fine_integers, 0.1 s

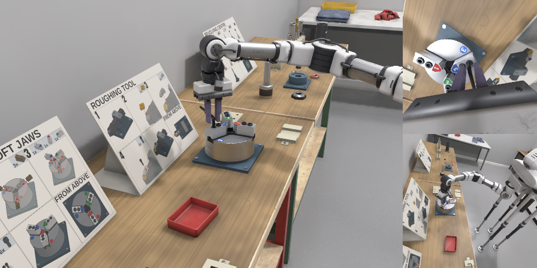R 852 73 153, -2 2 -100, 67 74 0, 20. Base. Camera 378 1203 688, 37 -82 -43, -91 -41 -1
85222,7320,15270,-11263,-29027,-241,2002,0,0,0

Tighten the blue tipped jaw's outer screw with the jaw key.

85221,7320,15169,-11255,-29033,-242,2,9,-3,1
